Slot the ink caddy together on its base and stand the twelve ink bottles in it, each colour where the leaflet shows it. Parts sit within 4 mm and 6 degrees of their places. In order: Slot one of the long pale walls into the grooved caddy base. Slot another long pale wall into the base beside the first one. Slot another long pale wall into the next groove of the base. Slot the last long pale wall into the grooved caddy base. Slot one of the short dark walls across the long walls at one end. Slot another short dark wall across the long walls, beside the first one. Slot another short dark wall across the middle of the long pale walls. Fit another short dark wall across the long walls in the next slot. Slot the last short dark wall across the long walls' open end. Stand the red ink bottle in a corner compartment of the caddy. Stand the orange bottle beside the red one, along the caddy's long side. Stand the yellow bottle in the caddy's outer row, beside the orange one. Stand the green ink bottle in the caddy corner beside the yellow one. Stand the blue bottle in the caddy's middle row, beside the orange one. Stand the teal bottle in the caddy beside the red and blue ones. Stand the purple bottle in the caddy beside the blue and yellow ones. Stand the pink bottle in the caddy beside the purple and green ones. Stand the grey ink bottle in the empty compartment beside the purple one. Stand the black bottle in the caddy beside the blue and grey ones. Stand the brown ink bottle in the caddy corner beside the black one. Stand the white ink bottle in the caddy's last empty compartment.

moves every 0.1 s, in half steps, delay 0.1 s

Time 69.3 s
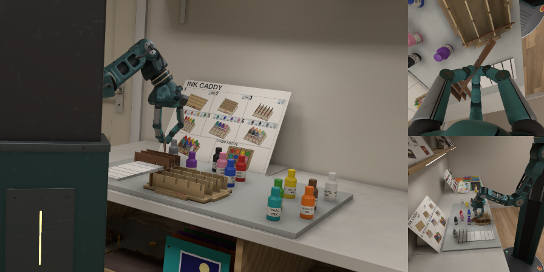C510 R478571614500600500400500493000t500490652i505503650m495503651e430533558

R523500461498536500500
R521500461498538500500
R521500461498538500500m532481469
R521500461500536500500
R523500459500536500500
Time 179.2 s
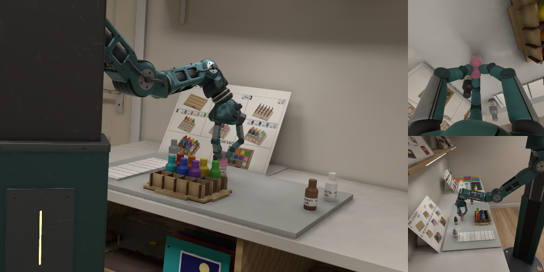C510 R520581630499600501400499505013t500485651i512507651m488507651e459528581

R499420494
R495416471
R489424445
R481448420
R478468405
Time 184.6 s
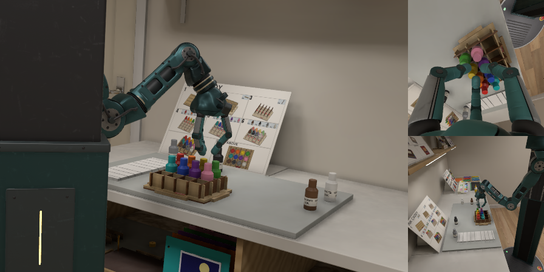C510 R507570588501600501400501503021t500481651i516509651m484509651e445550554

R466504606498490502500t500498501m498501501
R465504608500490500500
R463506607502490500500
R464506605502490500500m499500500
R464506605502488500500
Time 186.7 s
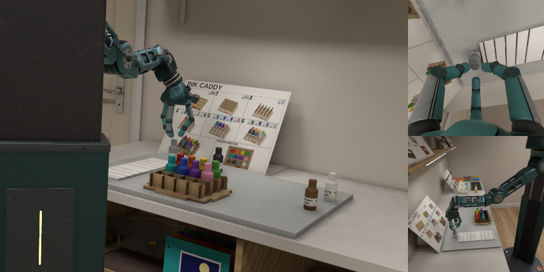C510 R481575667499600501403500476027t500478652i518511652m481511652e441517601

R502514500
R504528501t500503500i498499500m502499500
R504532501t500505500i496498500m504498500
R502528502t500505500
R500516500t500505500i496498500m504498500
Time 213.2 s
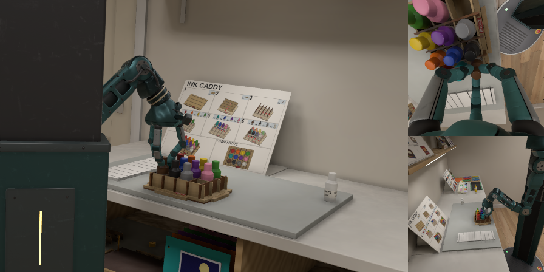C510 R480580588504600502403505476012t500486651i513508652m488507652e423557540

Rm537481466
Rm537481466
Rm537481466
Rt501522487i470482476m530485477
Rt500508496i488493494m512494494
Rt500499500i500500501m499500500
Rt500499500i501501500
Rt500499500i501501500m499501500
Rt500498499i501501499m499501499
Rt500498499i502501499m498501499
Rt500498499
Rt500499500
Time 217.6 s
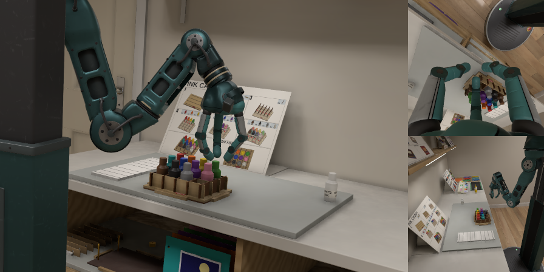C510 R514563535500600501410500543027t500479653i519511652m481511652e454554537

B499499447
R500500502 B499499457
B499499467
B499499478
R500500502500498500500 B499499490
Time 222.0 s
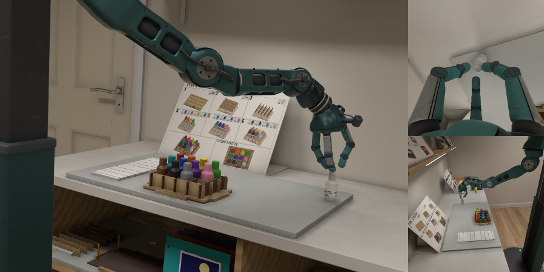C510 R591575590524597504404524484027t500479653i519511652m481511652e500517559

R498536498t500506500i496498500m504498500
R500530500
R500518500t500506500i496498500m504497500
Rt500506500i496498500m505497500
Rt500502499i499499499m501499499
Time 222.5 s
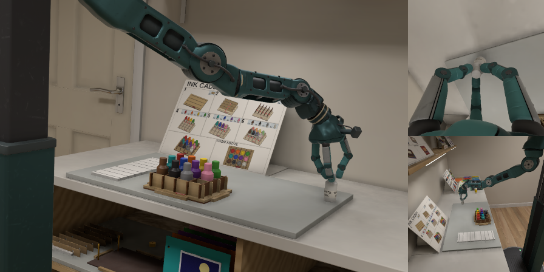C510 R591582589524597504404524484018t500484653i516509653m485509653e502514560

Rt500513492i484491490m516491490
Rt500524484i470483478m530483477
R500502500t500532478i463478467m538478466
Rt500530479m537479467
Rm536479468
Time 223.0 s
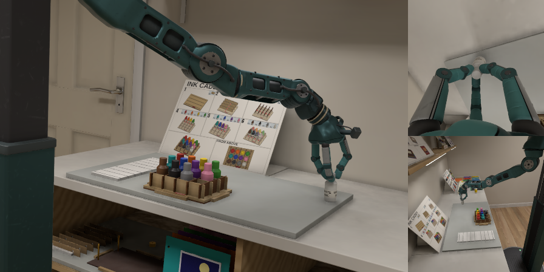C510 R591583589524597504404524484013t500487651i514508651m487508651e502514560

hold
hold
hold
hold
R502500500
hold
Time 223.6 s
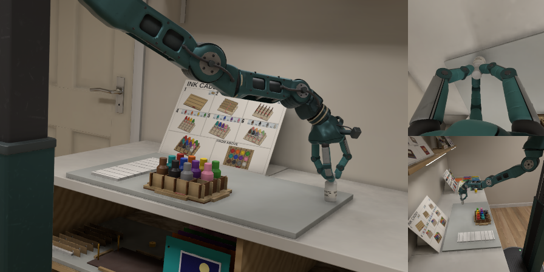C510 R591583589524597504404524484013t500487651i514508651m487508651e502514560

hold
R502500500
hold
R502498500
R500484500
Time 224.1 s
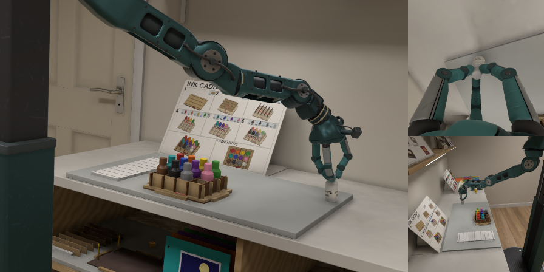C510 R592582589524597504404524484013t500487651i514508651m487508651e502513560

R500462500
R498436500
R492418499
R468420495500504502500
R441434490
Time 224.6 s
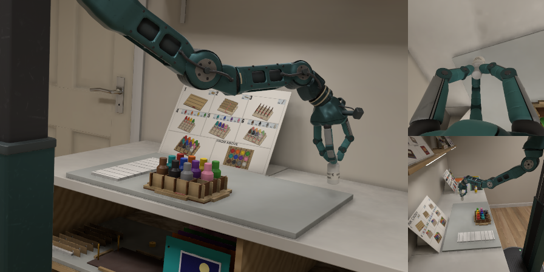C510 R590568589524597504404525484013t500487651i514508651m487508651e499518559

R416456484499506504500
R402476481499508504500
R394488482499508504500
R394492480499508506500
R392492480499508506500
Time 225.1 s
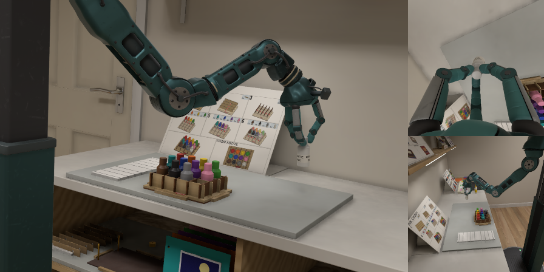C510 R567559585523597503403523490013t500487651i514508651m487508651e485535556

R394492480497510506500
R394490480497510506500t500529481i463480468m537480468
R394490480499508506500i463480468m537480468
R392490482499508506500i463480468m537480468
R394492482497508504500i463480468m537480468
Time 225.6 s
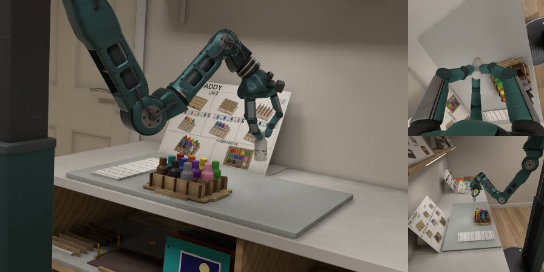C510 R539556580520598501402520497013t500487651i514508651m487508651e469546553

R394490480497508504500i463480468m537480468
R394492480499508506500i463480468m537480468
R398504481499510506500i463480468m537480468
R406520482497508506500i463480468m537480468
R433548489497506504500i463480468m537480468
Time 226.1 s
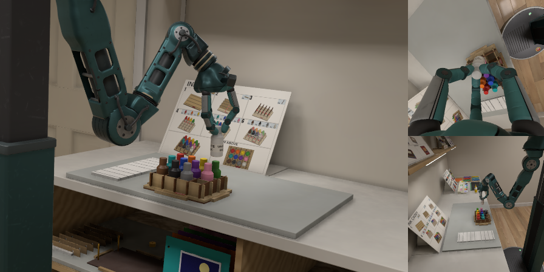C510 R511555575517598499402517504013t500487651i514508651m487508651e455552549

R468570495i463480468m537480468
R492570499i463480468m537481468
R500552500t500528481i463480468m537481468
R502528500i463480468m537481468
R500510500i463480468m537481468
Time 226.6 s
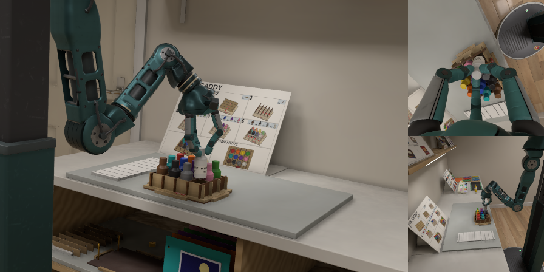C510 R505570573516599497401516506013t500487651i514508651m487508651e442556539

Ri463480468m537481468
Ri463480468m537481467
Ri463480468m537481467
Ri463480468m537481467
Ri463480468m537481468
Ri463480468m537481468
Ri463480468m537481468
Ri463480467m537481467
Ri463480467m537481467
R500502500502500502500i463480467m537481467
R502508502501500504500i463480468m537481467
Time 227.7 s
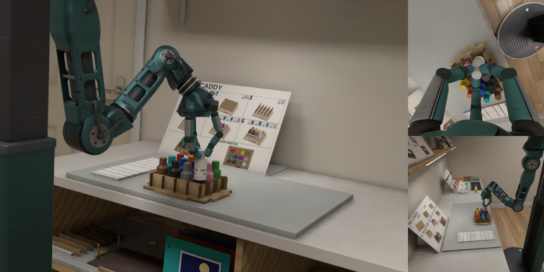C510 R505570573516599498401516506013t500487651i514508651m487508651e441557539

R502516500499500504500i463480468m537481467
R500522500i463480467m537481467
R498528500i463480467m537481467
R500532502i463480467m537481467
R500530500i463480467m538481467
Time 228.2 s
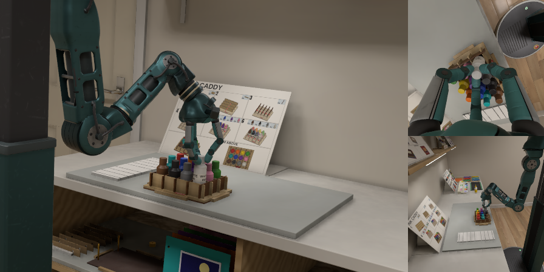C510 R505575573514599498401514506013t500487651i514508651m487508651e440557537

R500524500i463480467m538481467
R500516500i463480467m538481467
R500510500i463480467m538481467
Ri463480467m538481467
Ri463480467m538481467
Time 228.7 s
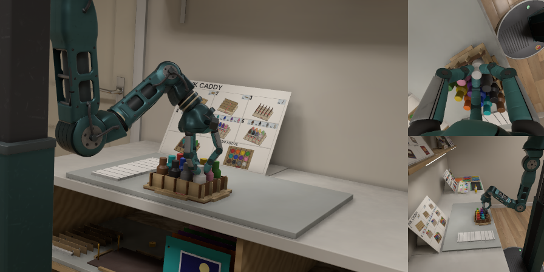C510 R505580574514599498401514506013t500487651i514508651m487508651e438557535

Ri463481467m538482467
Ri463481467m538482467
Rt500524485i467483474m533484474
Rt500511494i484492491m516492491
Rt500499500i500500501m500500501
Rt500499500i501500500m499500500
Rt500499500i501501500m499501500
Rt500499499i501501499m499501499
Rt500498499i502501499m499501499
hold
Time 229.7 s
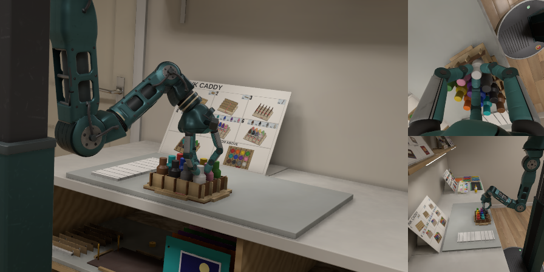C510 R505581573514599498401514506018t500484652i516509652m485509652e438557535

Rt500499500m499501500
Ri499500500
R500498500
hold
R500496500t500499500
R500484500t500498501i500500501
R502466500t500495501i503502501m497502501
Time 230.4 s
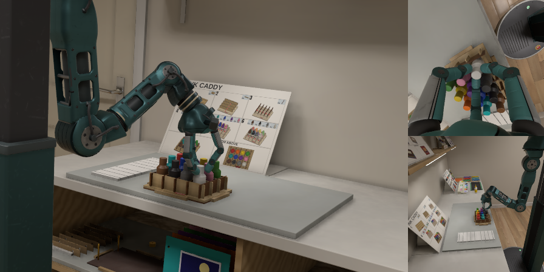C510 R505580573514599498401514505021t500483651i516509651m483510651e438557535

R519456483502508502500t500490501i508505501m492504501
R539454462503516507500t500485501i512507501m488507501
R556454443504524511500t500483500i515509500m485509500
R566458432504528513500t500484500i515509500m485509500
R568462432502528513500t500489500
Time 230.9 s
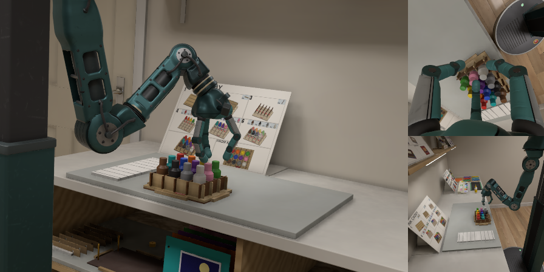C510 R513569565508600499402508519052t500465652i529517652m471517652e447556540

R561464437502526511500
R547476453501520508500
R529492470501512506500
R513500486500506502500
R503500494
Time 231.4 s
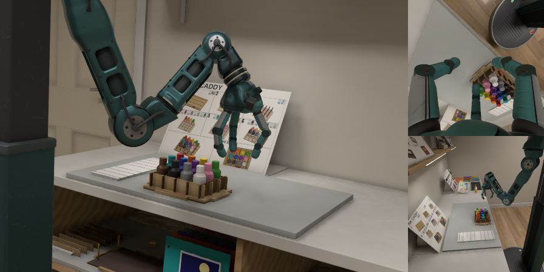C510 R525563552499600501407499536070t500457652i538522652m462522652e464551542

hold
R500500500
hold
hold
hold
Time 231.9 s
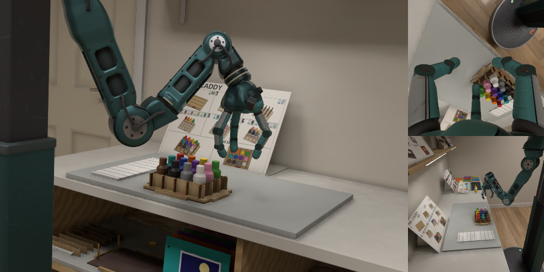C510 R526563552500600500407500536070t500457652i538522652m462522652e464551542

hold
hold
hold
hold
hold
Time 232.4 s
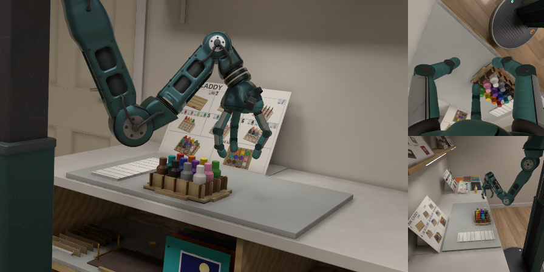C510 R525563552500600500407500536070t500457652i538522652m462522652e464551542

done
